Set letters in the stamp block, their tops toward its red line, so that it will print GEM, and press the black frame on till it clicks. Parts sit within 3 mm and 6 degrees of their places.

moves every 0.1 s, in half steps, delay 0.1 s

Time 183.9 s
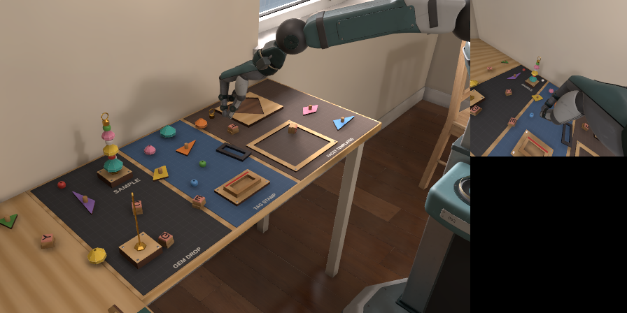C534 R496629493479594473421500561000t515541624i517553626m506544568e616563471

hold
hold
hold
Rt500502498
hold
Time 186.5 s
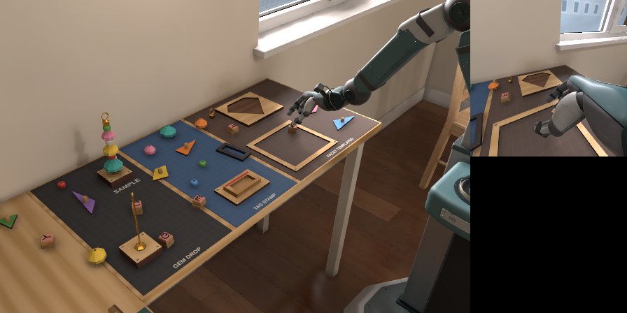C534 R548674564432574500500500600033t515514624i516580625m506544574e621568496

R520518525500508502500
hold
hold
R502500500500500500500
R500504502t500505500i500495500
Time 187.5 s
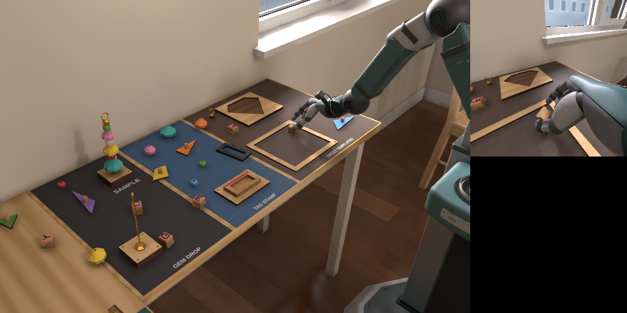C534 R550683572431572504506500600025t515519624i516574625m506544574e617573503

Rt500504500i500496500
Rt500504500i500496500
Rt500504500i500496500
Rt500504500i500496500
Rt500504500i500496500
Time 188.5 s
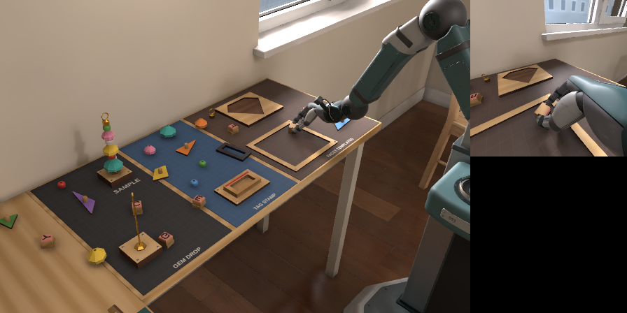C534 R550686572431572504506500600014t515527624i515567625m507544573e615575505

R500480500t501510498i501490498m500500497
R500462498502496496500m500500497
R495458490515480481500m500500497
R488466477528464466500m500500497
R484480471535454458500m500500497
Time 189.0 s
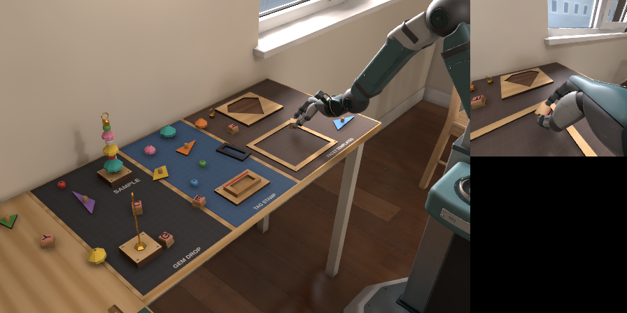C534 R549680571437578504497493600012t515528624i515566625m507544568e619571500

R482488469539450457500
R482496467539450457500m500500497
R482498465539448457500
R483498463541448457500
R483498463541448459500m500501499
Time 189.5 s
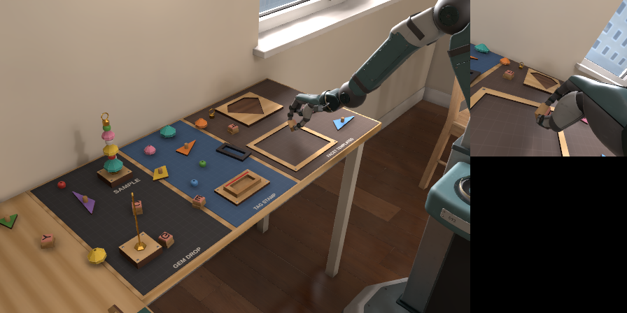C534 R547678564466593512453472584012t515528624i515566625m507544564e619569496

R484500463541448459500
R486502463541448461500
R486502463543448461500
R486502463543448463500
R487502461543448463500
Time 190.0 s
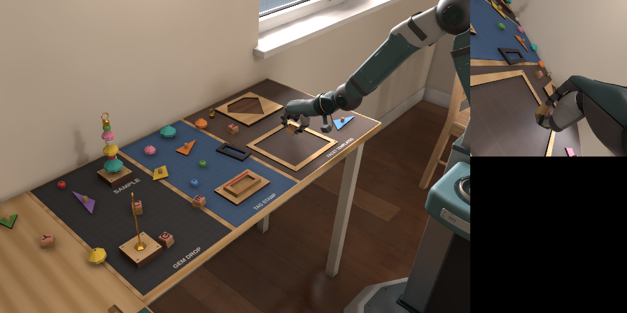C534 R544678556489592538412473540013t515528624i515566625m507545563e618567491

R489504461542448465500
R490512467540454469500
R492520471536460474500
R495526482521474483500
R497528490509488493500
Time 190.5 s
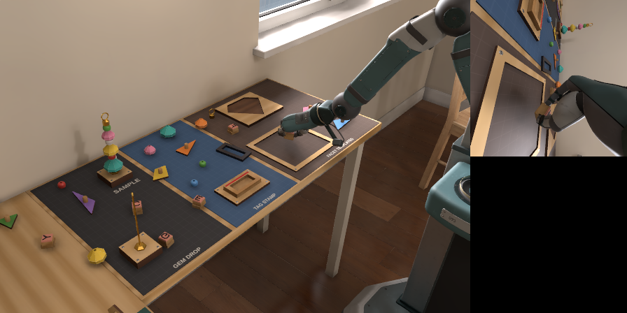C534 R542681548492574567400498491013t515528624i515566625m507545563e614568489

R500530498
R500528500
R500518500500500500500
hold
hold
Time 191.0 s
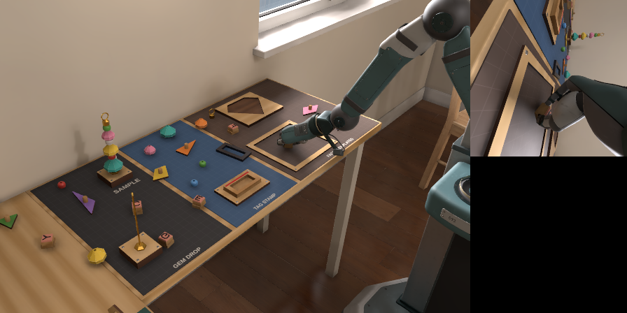C534 R541686547492572569401500489013t515528624i515566625m507545563e611570491

hold
R500498500t500505499i501495499
Rt501500500i500499500
R500498500t500498500i500502500
Rt500496500i500504500
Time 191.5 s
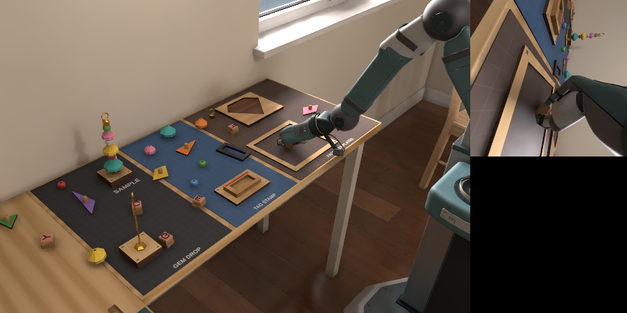C534 R541686547492572569401500488013t515527624i515566626m507545563e611570491

Rt500490500i500511500m500499503
Rt500489500i500512500m500499507
Rt500492500i500508500m500498507
R500494500m499499507
R502470498m499500505
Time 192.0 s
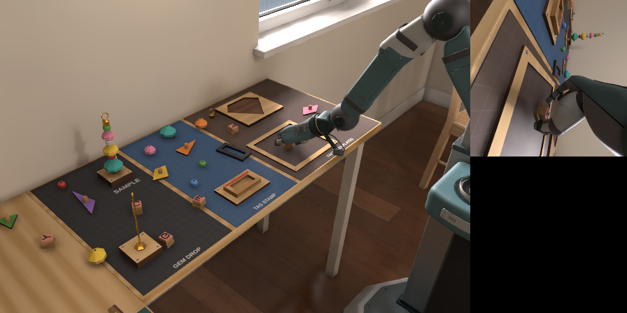C534 R541686547492572569401500488030t515516624i515578626m507544569e611570491

R506446494
R517446483
R524464476500498500500
R517484481
R509494493
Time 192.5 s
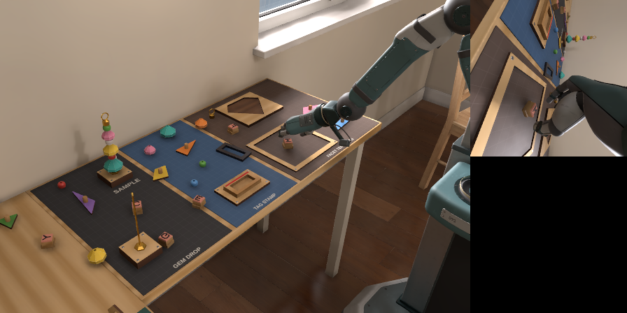C534 R544676544491572569401500488031t515515624i515579626m506544574e619564485

hold
hold
R489518517500502500500t500505500i500494500
R478536533
R478548533t500505500i500494500
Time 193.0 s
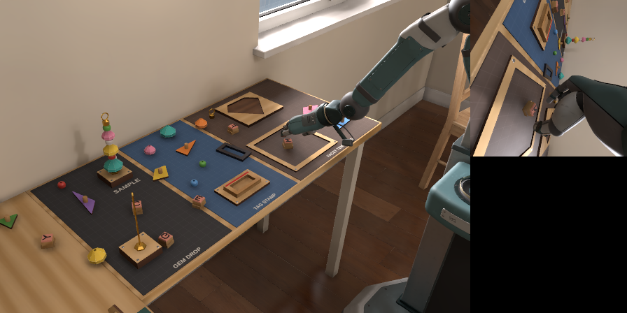C534 R545677544492572569401500488030t515516624i515578626m506544574e619564485

R489544517500502500500t500505500i500493500
R498528506t500504500i500493500
Rt500504500i500493500
Rt500504500i500493500
Rt500505500i500493500
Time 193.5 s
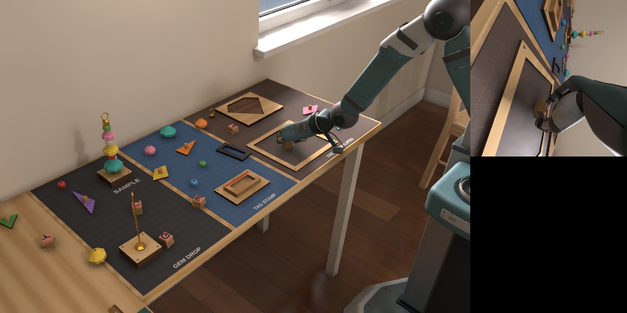C534 R542685549493572569401500490017t515523625i515567626m506544574e612570491

Rt500505500i500493500
Rt500505500i501493500
Rt500503499i500495498
R498500500496502500500t500504499i501494498m500500498
R498498502478514498500m500500497
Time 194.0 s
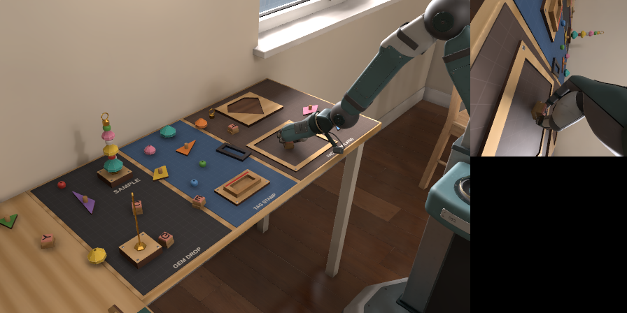C534 R542685549493572569401500490012t515526625i515561626m506544574e612570491

R496496504460528499500i501496499
R496496506446542502500t501505499m500500497
R495496508441552506500
R497498508443560512500
R499498508447564516500
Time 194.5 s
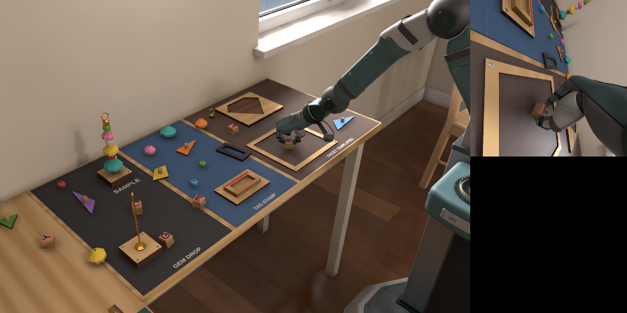C534 R541685549506592539402499518012t515526625i516561626m506544570e613569491

R501500508452568521500
R502500506458568527500
R504500506464568532500m500500499
R506502504465568536500
R508504503469568542500
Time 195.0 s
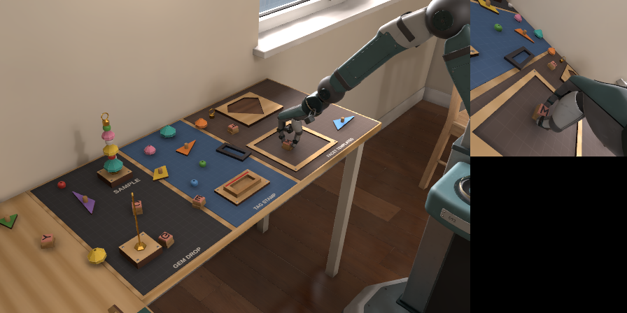C534 R541685549496600496429500570012t515526625i516561626m506544569e614570494

R508504501473564546500
R508504501479554547500
R508504501485542541500
R506504498492524526500
hold
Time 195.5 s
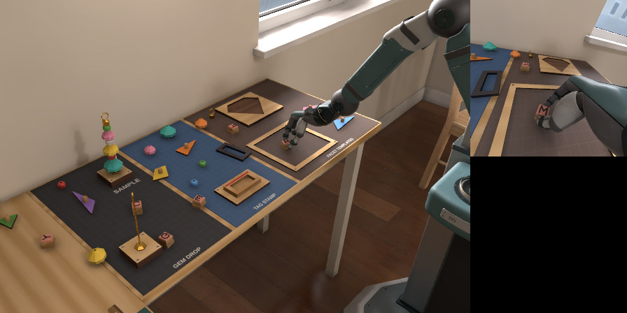C534 R541686549453588487473500596012t515526625i516561626m506544569e615570494

hold
hold
R496476498t502509498i501493498m500500499
R492450493500498498500t502512497i501490496m500500497
R485428481500494498500
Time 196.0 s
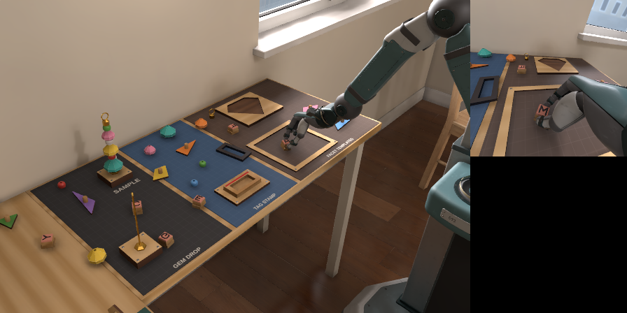C534 R541684549449585488477500597011t515526625i516561626m506544569e615569494

R473424462502488498500t501513497i501488496m500500497
R449448432502478496500m500500497
R426478403503468492500t501512497
R414496386503464492500
R412500382503464492500m500501499
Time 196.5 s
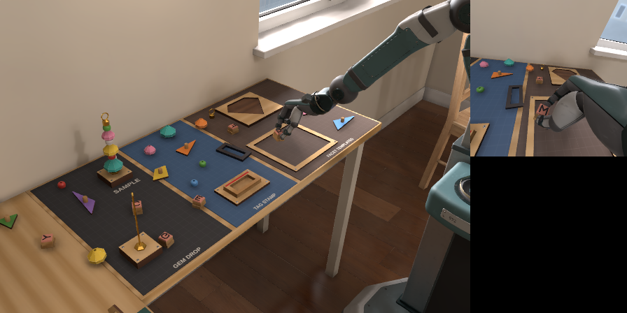C534 R532670535454587482462500593011t516527624i515561625m506544564e620564484

R412500380502464494500
R412502378504464494500
R414506382504466494500
R423512393504470494500
R443526420502478496500
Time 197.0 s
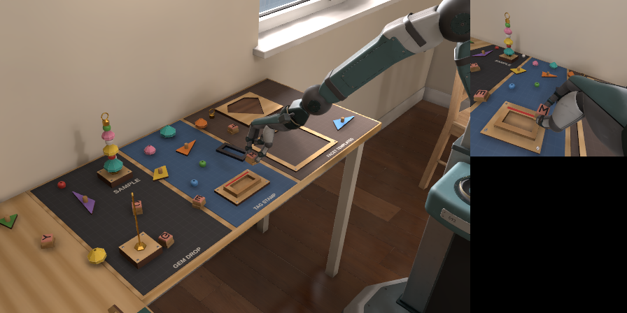C534 R508671503469591472433500575011t516527624i515561626m506545563e608568476

R467534450500488498500
R486524475500494500500
R495510490
hold
hold
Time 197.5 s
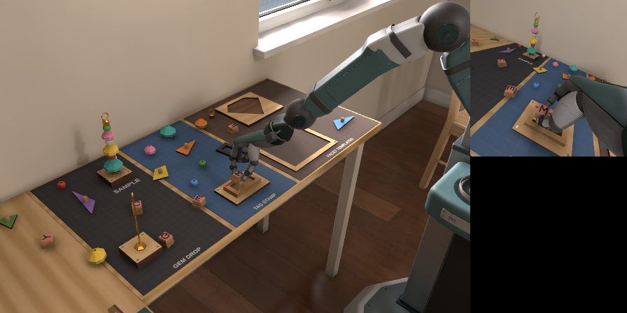C534 R502676494473592470427501569011t516527624i515561626m506545563e603570475

hold
R498504502498500496500
R496508504497502490500
R496512504495502488500
R496510504495502488500
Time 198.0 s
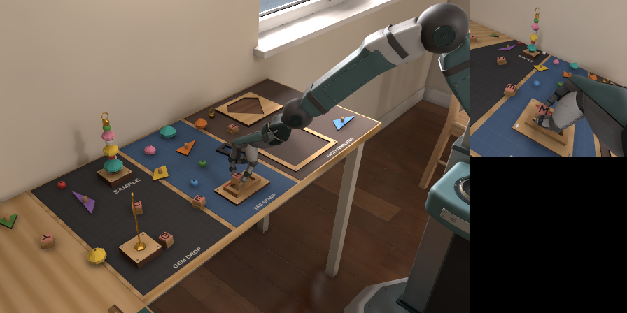C534 R502678495477592469428505569011t516527624i515561626m506545563e602571476

R496510504497500486500t500512497m500500499
R496510504497500488500
R496510504
R498508502498502498500
R498506502
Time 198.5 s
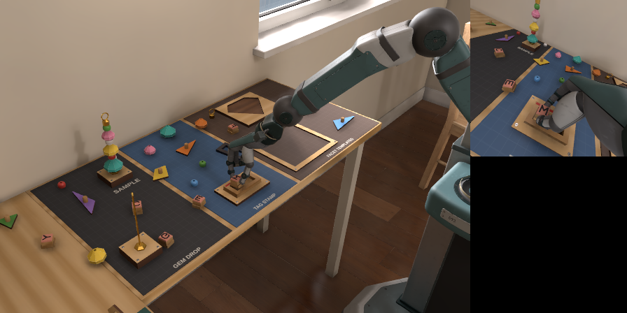C534 R501680495485593467429513569011t515527624i515561626m506545562e599574477

R496504504500500500500
R500504502505500512500
R506504498506500524500
R508506495506500522500
R504510494503500516500
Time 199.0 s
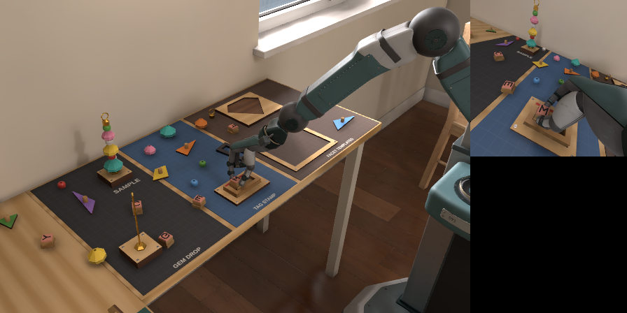C534 R501681495475592469428504570011t515527624i515561626m506545562e599574477

R500512496
R500512498
R500508498
R500500500500500500500
R500500500
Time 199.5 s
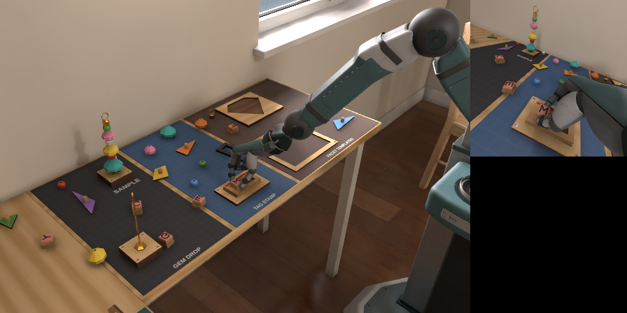C534 R501683495470591470428500570011t515527624i515561626m506545562e599574477

hold
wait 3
Rt500510498i502490497
R500498498t500504499i501496499
Rt500499500i500501500
R500496500t500497500i499503500
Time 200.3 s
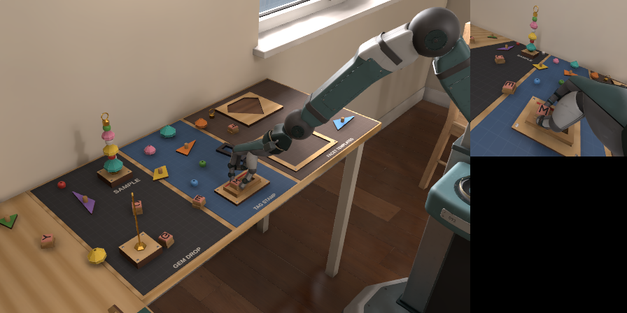C534 R501683495470591470428500570011t515527624i516561626m506545562e599574477

R496478498500498500500t500496500i499504500
R487460489502494498500t500486499i500517499m500499504
R462456467508482495500t500488500
R436468445513470491500t500494500i500511500m500499508
R416486432517464487500m500499507
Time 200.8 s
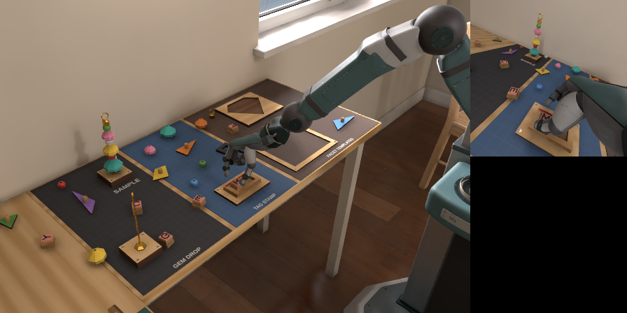C534 R498676492474592471425499566029t515515624i515575625m506544565e601572475

R415498430517464487500m500500506
R434504441513470491500m500500504
R455504459510480497500
R477500478504490500500
Rm500500501
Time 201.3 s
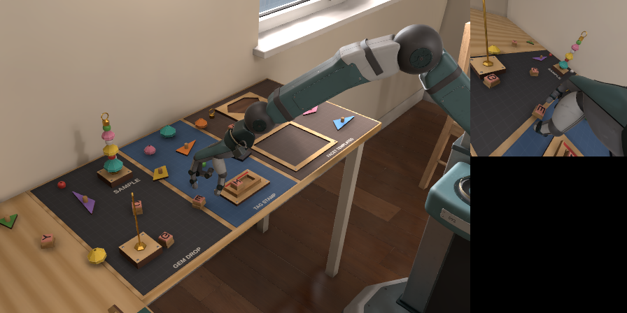C534 R481675477490597478410500543031t515515624i515578626m506544573e590581471

R500500498500500500500
hold
R498502502t500505500i500494500
R491520511500502500500
R483538519498504500500t500505500i500494500
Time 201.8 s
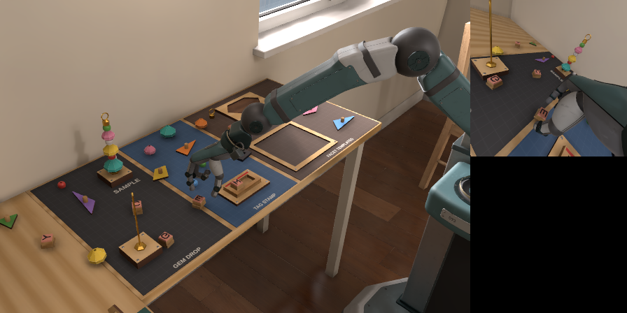C534 R479676477490597478409500541027t515517624i515576626m506543574e589582470

R485548517498504502500t500504500i500494500
R491542511t500504500i500493500
R498526506500502502500t500504500i500493500
Rt500504500i500493500
R500502500500500500500t500504500i501493500
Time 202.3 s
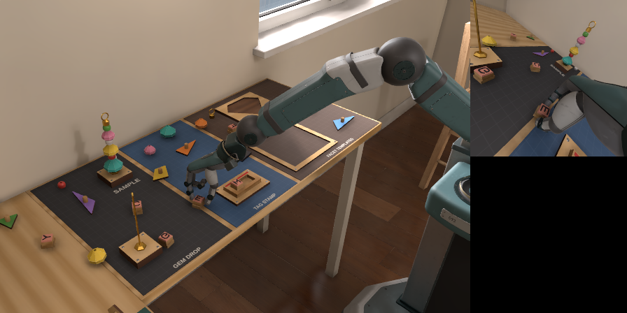C534 R477685480489597478410500544017t515523624i515566626m506543574e584587472

Rt500504500i501493500
Rt500504500i501493500
Rt500502500i500496499
Rt500504499i500495498m500500498
R500496500m500500497
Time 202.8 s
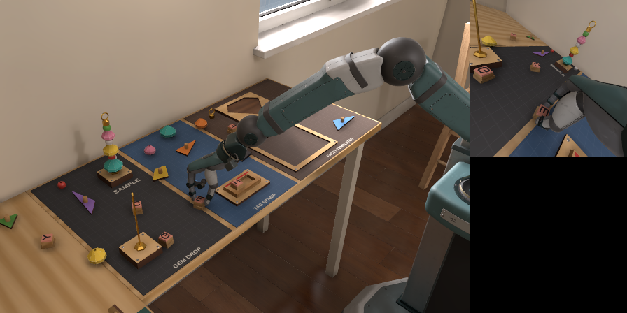C534 R477685480489597478410500544012t515525625i516560626m506544574e584588472

R502474504
R503450512500502500500m500500497
R511440541500508500500
R519444571500512500500m500500497
R529468602500518500500
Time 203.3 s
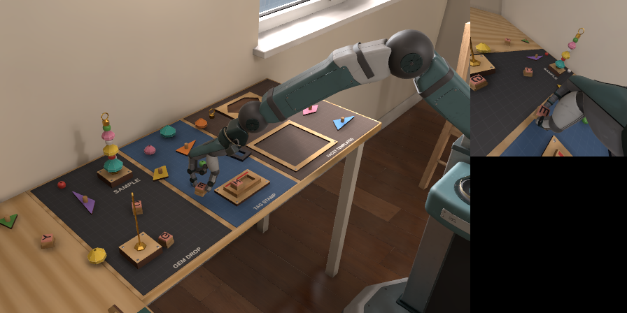C534 R479674488488597478412500548012t515525625i515560626m506544570e589582474

R532494616500520500500
R525524598500516498500
R517542567500512498500
R511550541
R506546522500506502500
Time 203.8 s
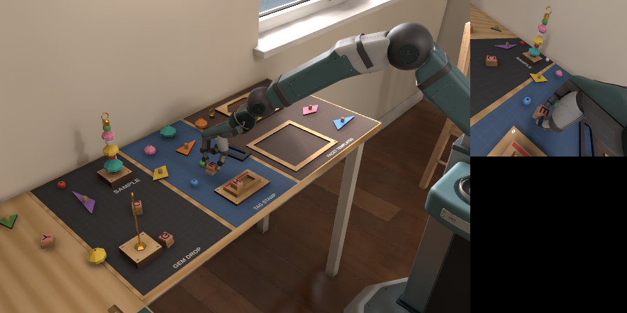C534 R484680508486597480419500559012t515525625i515560626m506544569e589584482

R503536512493512508500
R506526504485524513500
R508514503472540528500
R508508503463550542500
R508508501463548546500
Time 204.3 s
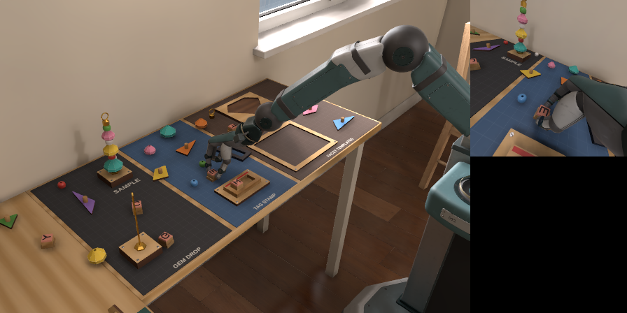C534 R485685510461587470438499578012t515525624i515560626m506544569e589584483

R508508501469536542500
R504504500482520527500
R502502500
hold
R500502500500500500500
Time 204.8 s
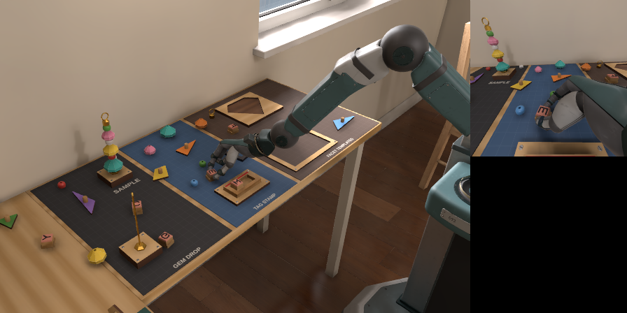C534 R485686510440572467452500588012t515525625i515560626m506544569e589585484

R500500500
Rt500503499i500497499
Rt500501500i500499500
R500498500504498500500t500499500i500501500
R498496498520484493500t500497500i500503500
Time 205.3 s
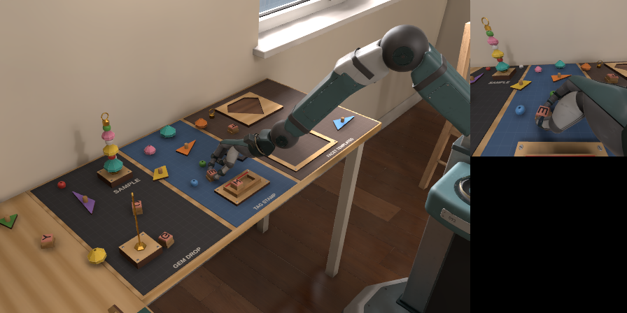C534 R485686510440572467452500588013t515524624i515561626m506544569e589585484

R496494496539470487500t500495500i499505500
R494492494555458482500t500489500i500516500m500500502
R495492492564450478500t500494500i500513500m500499503
R495492490568446479500t500499500m500499504
R497494490570444479500m500500504
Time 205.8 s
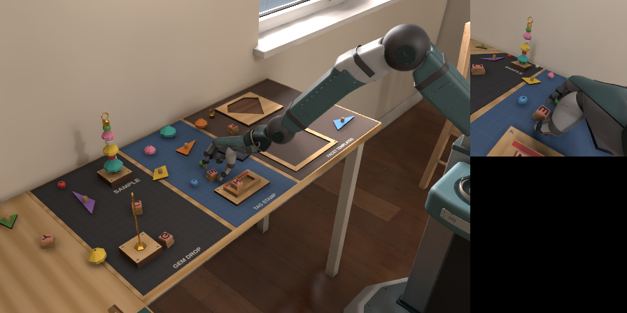C534 R485685509462592489421474556028t515516625i515575626m506543571e589584482

R497496490570444479500
R497498488568444479500
R499500488567444481500
R501504488569444481500
R501506488569444483500
